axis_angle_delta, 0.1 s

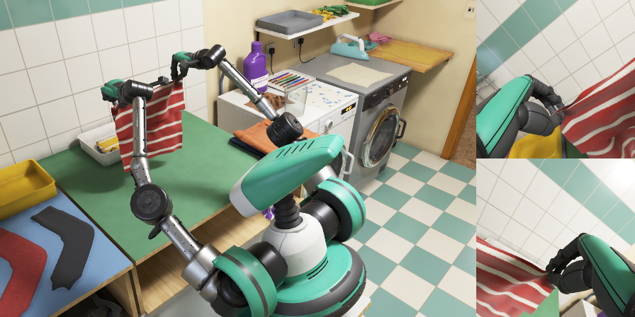R 769 -150 1250, 49 4 -87, 87 -2 49, 0, tips 14 38 124, 23 49 125, 6 50 124, -10 43 56, -22 42 51. L 768 86 1224, 50 -6 -86, -87 1 -50, 0, tips 17 -40 123, 24 -55 125, 6 -55 124, -11 -43 56, -22 -42 51. Base. Camera -336 642 1791, 59 -59 -55, -71 -71 0

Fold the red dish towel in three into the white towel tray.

right position: 0.1 0.0 0.0; rotation: -0.15 0.89 0.42 0.1; thumb: 0.3 2.0 -0.8; index: -0.2 -0.9 -0.4; middle: 0.0 -0.8 -0.4; ring: 0.0 0.0 0.0; little: 0.1 0.0 0.0
left position: 0.1 0.1 -0.1; rotation: 0.62 0.72 0.31 0.1; thumb: 0.0 -1.5 -0.6; index: -0.2 0.9 -0.3; middle: 0.0 0.7 -0.3; ring: 0.0 0.0 0.0; little: 0.1 0.1 0.0
base: 2.9 -1.2 -0.1
